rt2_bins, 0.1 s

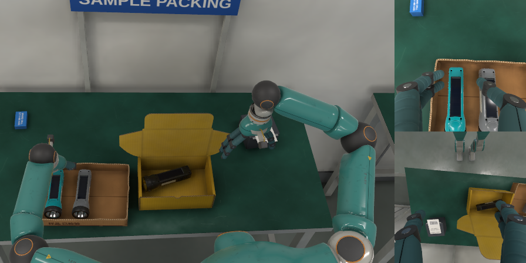R 426 -112 1124, 1 0 -100, 0 100 0, 126, tips 0 -75 146, 12 74 147, -12 74 147. L 610 439 882, 42 -9 -90, -19 -98 1, 60, tips 0 39 145, 12 -38 147, -12 -38 147. Base. Camera -315 347 2250, 57 -23 -79, -23 -97 11

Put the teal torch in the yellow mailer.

0 128 128 128 128 128 128 0 128 128 128 128 128 128 128 128 128 127 131 119 128 128 131 174 128 127 128 128 128 128 128 128 128 128 128 128
